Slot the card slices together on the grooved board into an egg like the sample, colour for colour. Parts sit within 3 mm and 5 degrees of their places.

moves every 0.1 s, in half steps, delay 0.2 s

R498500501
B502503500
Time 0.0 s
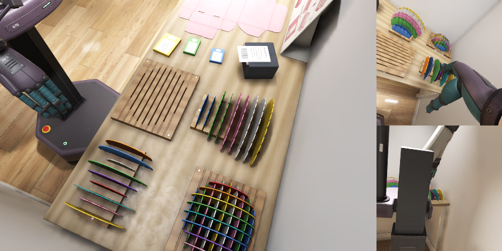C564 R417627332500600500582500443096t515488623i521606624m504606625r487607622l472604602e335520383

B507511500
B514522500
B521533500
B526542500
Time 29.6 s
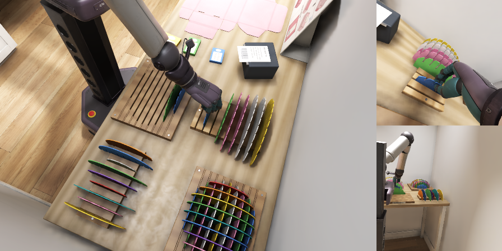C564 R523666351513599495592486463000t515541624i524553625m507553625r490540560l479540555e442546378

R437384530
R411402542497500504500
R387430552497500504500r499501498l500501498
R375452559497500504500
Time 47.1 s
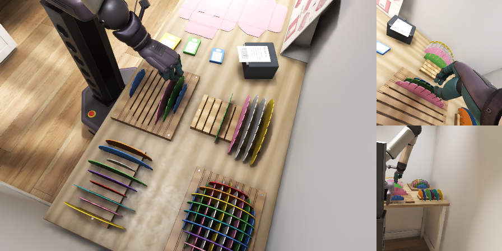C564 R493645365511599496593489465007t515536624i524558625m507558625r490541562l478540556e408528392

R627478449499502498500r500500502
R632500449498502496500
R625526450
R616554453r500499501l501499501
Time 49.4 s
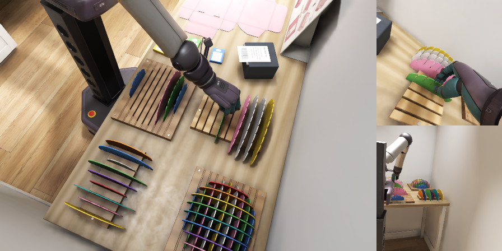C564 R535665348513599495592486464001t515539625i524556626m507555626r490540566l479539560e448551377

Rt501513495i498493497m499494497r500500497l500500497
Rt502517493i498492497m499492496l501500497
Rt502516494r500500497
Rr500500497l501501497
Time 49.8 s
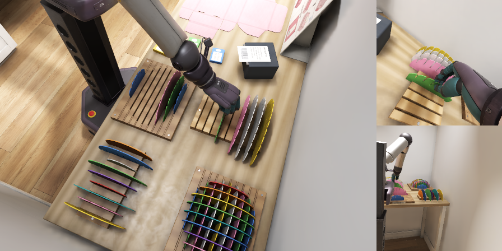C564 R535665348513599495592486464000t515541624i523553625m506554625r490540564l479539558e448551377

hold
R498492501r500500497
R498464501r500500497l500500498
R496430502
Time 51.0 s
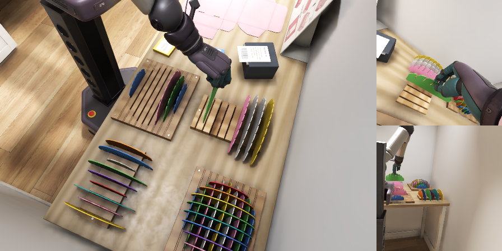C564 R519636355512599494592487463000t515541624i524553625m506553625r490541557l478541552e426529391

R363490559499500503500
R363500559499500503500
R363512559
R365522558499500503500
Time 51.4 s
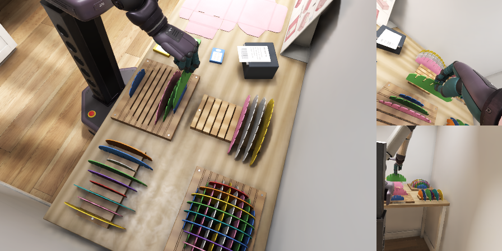C564 R497633364510599493592488463000t515541624i523553625m506553625r490543556l478542551e407523400

R369538556499500503500
R377556551
R396582543
R417600536501498502500
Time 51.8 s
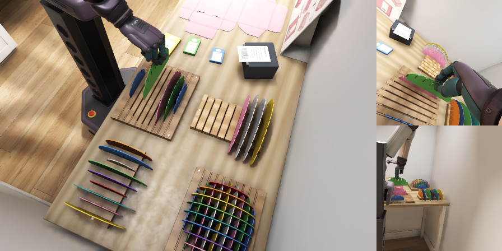C564 R475638373509599492592489463000t515541624i523553625m506553625r490543556l478542551e390524406

R445602525
R467590515
R486562508499500503500
R493532504
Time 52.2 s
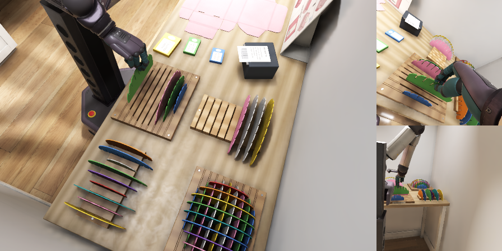C564 R464654377509599492593489464000t515541624i523553625m506553625r490543556l478542551e387531397

hold
hold
hold
hold
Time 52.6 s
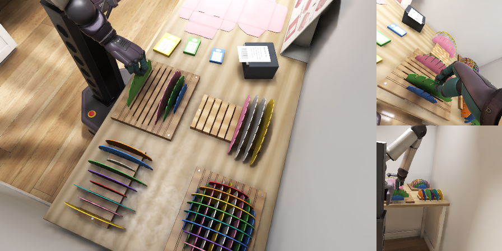C564 R463658377508599492593490464000t515541624i523553625m506553625r490543556l478542551e390533393

hold
hold
R503500501
Rt501515494m500494497
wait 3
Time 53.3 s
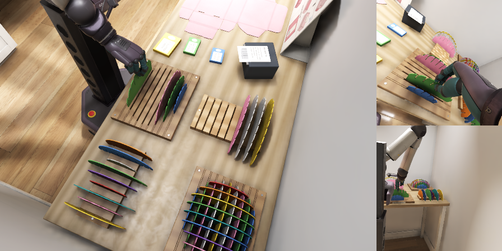C564 R464658377508599492593490464000t515541624i523553625m506554625r490543556l478542551e390533393

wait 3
R500500500500502500500
R500504500503504501500
R500508500
R501512502
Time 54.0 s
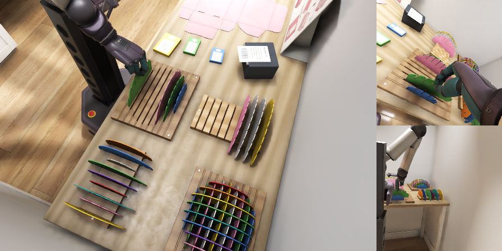C564 R464658377508599492592490463000t515541624i523553625m507554625r490543556l478542551e391533392

R501514502500502500500
R501514502498502501500
R501514502
R501512506
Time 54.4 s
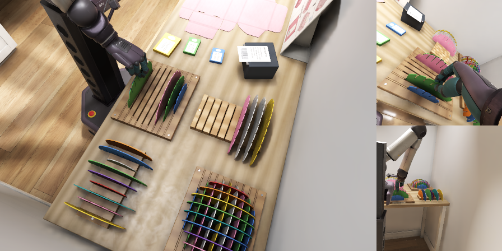C564 R464661377507599493592490462000t515541624i523553625m507554625r490543556l478542551e393534390

R503508510
R501506511502500499500
R501508506504500498500
R498512501505500497500
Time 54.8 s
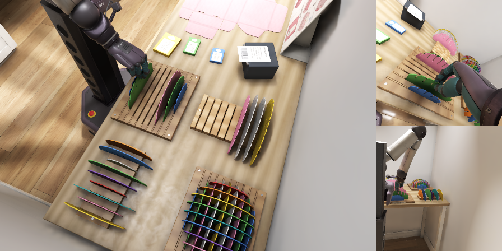C564 R464662378507599492592491462000t514541624i523553625m507554625r490543556l478542551e395534388

R498514496505500497500
R497514495505500497500
R496514493505500497500
R497510495
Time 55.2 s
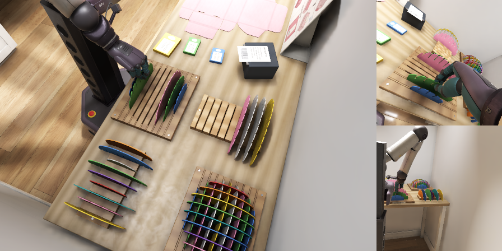C564 R464664378509600495592490461000t514541624i523553625m507554625r490543556l478542551e392538386

R499506498504500498500
hold
hold
hold
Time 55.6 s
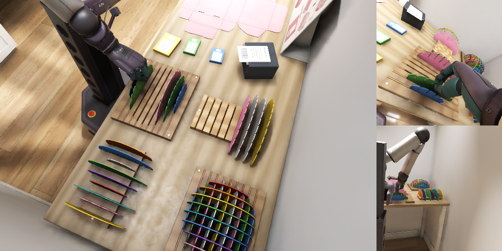C564 R464666377510599498592490461000t514541624i523553625m507554625r490543556l478542551e390540385

Rt501511496i499495498m499495498
Rt500503499i500498499m500499499
Rt500499500i500501500m500501500
Rt500497500i500503500m500503500
Rt500496500i500504500m500504500
Ri500504500
R500498500r500499502l500499501
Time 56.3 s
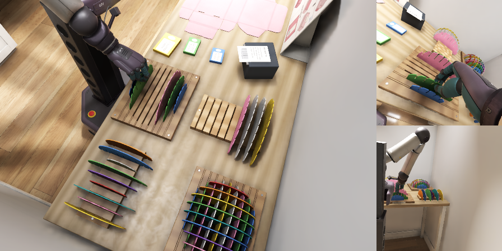C564 R464666377510600498592490461002t514539624i523555625m507556625r490543556l478542551e389540385

Rt500498500r500498504l500499504
R500480500t501499500r500499503l500499503
R501448502t501499500r500499506l501499505
R514416497r500499505
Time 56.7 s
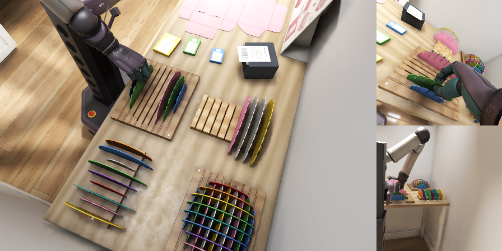C564 R464666377510600498592490461008t514536624i523559626m507558625r490541559l478541553e389540385

R538396486r500500504l500500503
R568400474r500500502l500500502
R598416462r500500502l500500502
R619438455499498498500
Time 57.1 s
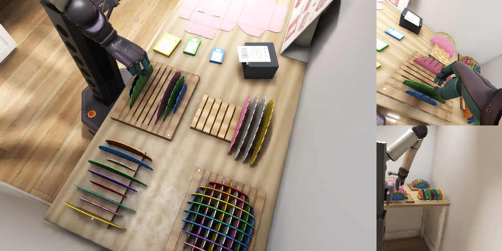C564 R467653376510599497592490461008t515535624i523559626m507558625r490541564l478540557e388530397

R631456451
R634470450
R635480447498500496500l501499501
R637486446496500497500
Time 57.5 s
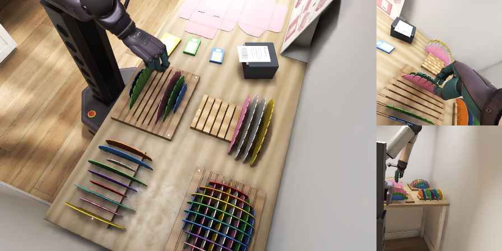C564 R486643368510599497592490462008t515535624i523559626m507558625r490541565l478540559e403527395

R637492446
R636494449496498497500
R636496449
R635498447
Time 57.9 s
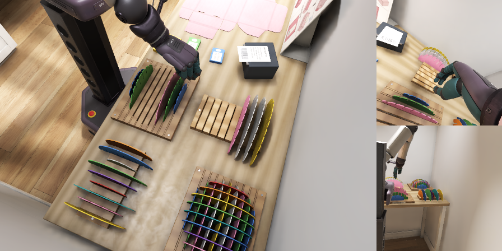C564 R509641359511599497592489462008t515535624i523559626m507558625r490540566l479539560e422529390

R635498447496500497500
R635504447
R632516449
R620538453
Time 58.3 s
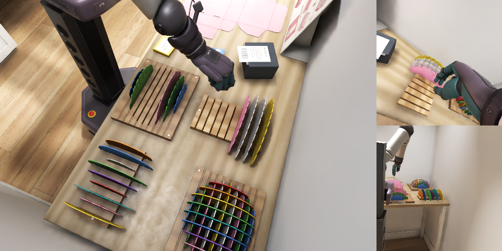C564 R532640350512599496592488463008t515535624i523559626m507558625r490540566l479539560e439536386

R601566459
R571582471
R541586482
R514572492
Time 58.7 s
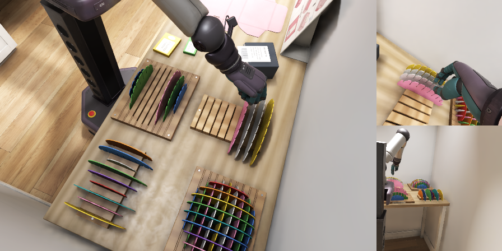C564 R551647343512599496592487463008t515535624i523559626m507558625r490540566l479539560e454549381

R497554499
R490532503499500498500
R491516505
hold
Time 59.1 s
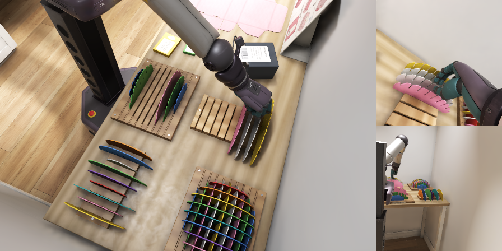C564 R554659341512599495592487463008t515535624i523559626m507558625r490540566l479539560e458556379

hold
hold
hold
hold
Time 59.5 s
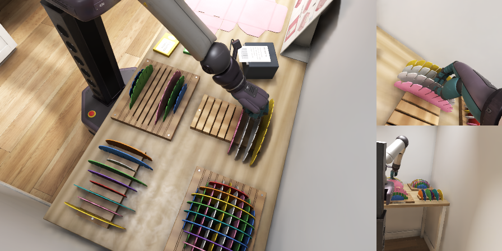C564 R554660342513599495592486463008t515535624i523559626m507558625r490540566l479539560e458557378

hold
R496498500
hold
hold
hold
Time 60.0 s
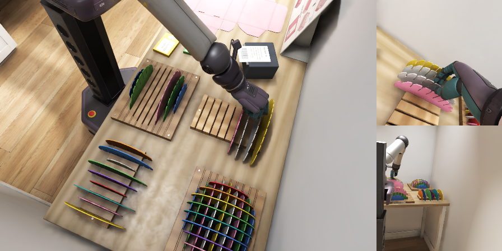C564 R554660342512599495592487463008t515535624i523559626m507558625r490540566l479539560e458556378

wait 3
Rt500504500i500495500m500495500
hold
Rt500504500i500494500
Rt500504500i500495500m500495500
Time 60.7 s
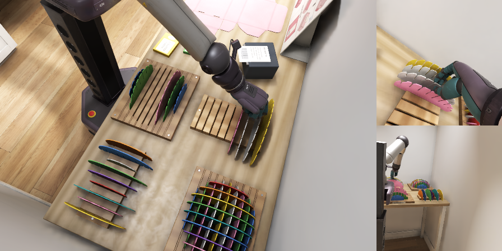C564 R553660342513599495592486463003t515538624i524555626m507555625r490540566l479539560e457556378

Rt500501500i500499500m500499500
Rt501507497i499497498m499497498r500500499l500500499
Rt501513495i498495497m499496497r500500497l500500497
Rt502516494i498493497m499494497l501500497
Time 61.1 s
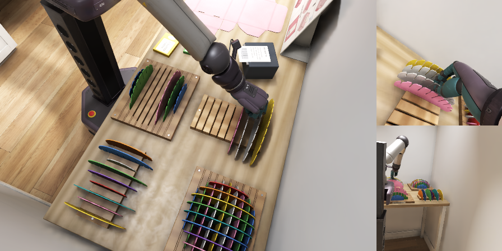C564 R553660342513599495592486463000t515539625i524553626m507553625r490540566l479539560e457556378

Rt502514495m499494497r500500497
Ri499492497m499493497r500500497l501501497
R498492501
R498464501r500500497
R498430501t501514495r500500497l500500498
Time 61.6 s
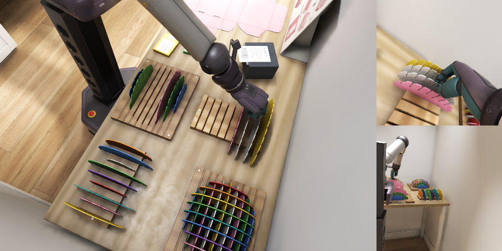C564 R553660342513599495592486463000t515541624i524553625m505553625r490540561l479539555e457556378

R498392501
R495370503r500501497l500500498
R489358506
R481354511
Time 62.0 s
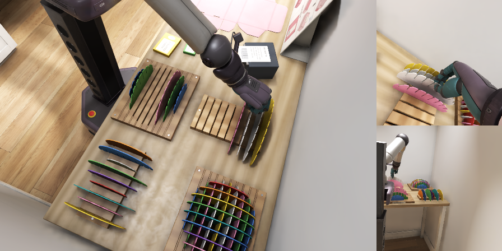C564 R553649341513599495592486463000t515540624i524552625m505553625r490540558l479540553e454548382

R461360517499500503500r499501499l500501499
R443372524
R412406534
R391440546r500502499l500501499
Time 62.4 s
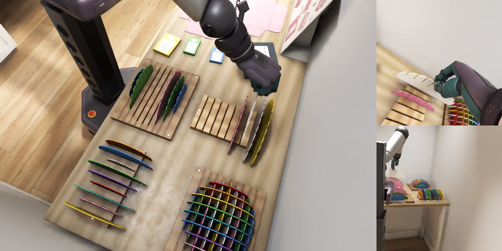C564 R550626343512599494592487463000t515540624i524552625m505553625r490541557l479540552e445535389

R373470551499500503500
R366488555
R362496557
R362500557
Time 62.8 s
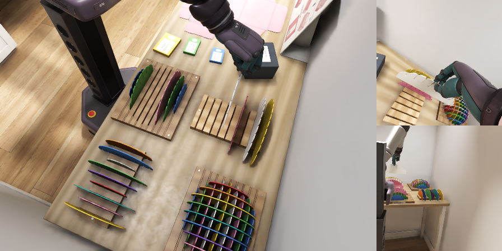C564 R532616350511599494592487463000t515540624i524552625m505553625r490543556l478542551e429524398

R361500555501500502500e387472552
R361502555e387480555
R366500555500500504500
R371502552e401486572
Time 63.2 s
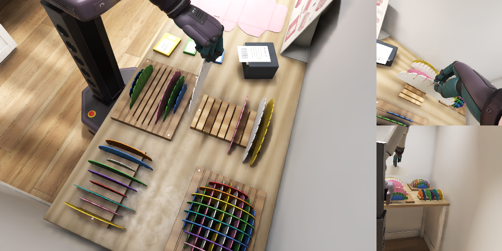C564 R510616359511599493592488463000t515540624i524552625m505553625r490543556l478542551e410519406

R384522547e416496555
R401548540
R433584527
R465614515
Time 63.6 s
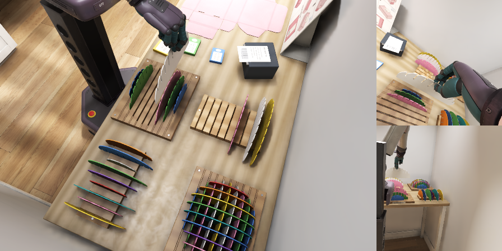C564 R489617367509599493592489463000t515540624i524552625m505553625r490543556l478542551e396518416

R487634505501500502500
R496642502
R499628503
R499608503
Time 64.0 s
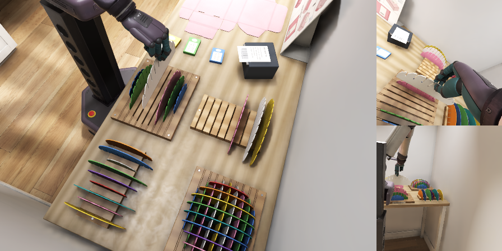C564 R483636369509599494592489463000t515540624i524552625m505553625r490543556l478542551e397524401

R497570504
R496538502
R498512501498500501500
hold
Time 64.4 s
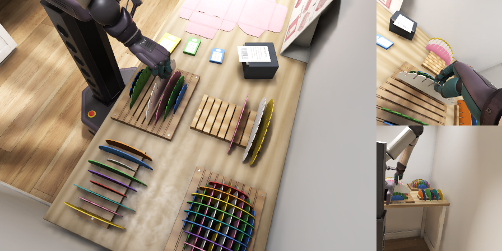C564 R483652369508599494592490463000t515540624i524552625m505553625r490543556l478542551e402532388

hold
hold
hold
hold
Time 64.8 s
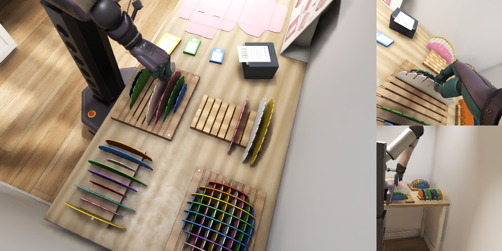C564 R483653369508599493592490463000t515540624i524552625m505553625r490543556l478542551e402532388

hold
Ri497492497m500493496
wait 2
R499502503498500501500
R501504502496500502500
R504508503495500503500
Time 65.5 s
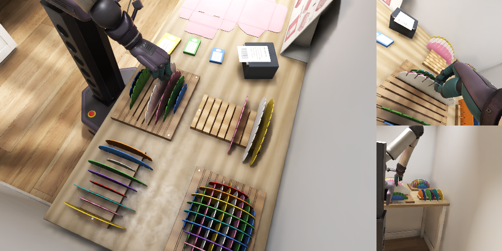C564 R483653369508599493592490463000t515540624i523552625m506552625r490543556l478542551e403532388

R504510503
R501512502
R499514503498502501500
R499514503
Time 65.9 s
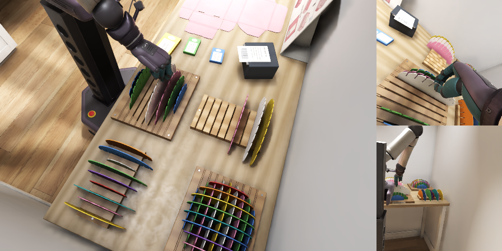C564 R484655369507599491592490463000t515540624i523552625m506552625r490543556l478542551e406532388

R501512506
R503508510
R501506511
R500508504502500499500
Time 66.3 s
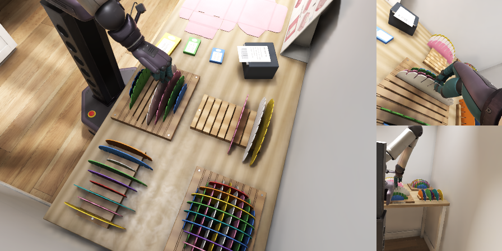C564 R484657370506599491592491462000t515540624i523552625m506553625r490543556l478542551e408533386

R498512501504498498500
R496516500505498497500
R493518499504500495500
R501500502500500500500
